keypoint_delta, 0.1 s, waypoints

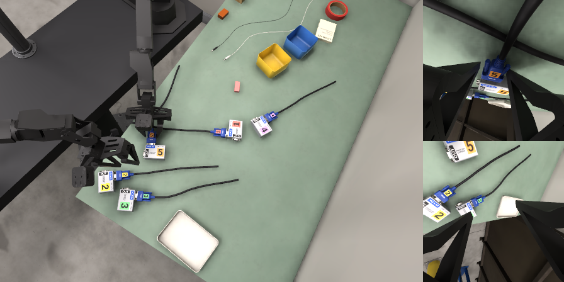R -185 791 203, 49 85 -20, 86 -50 -4, 66. L -152 969 358, 0 86 -51, 100 0 -1, 40. Camera 992, 6 94 33, 100 -7 0

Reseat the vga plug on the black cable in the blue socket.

R500500500501500501501500501 L499502499481498499521498498
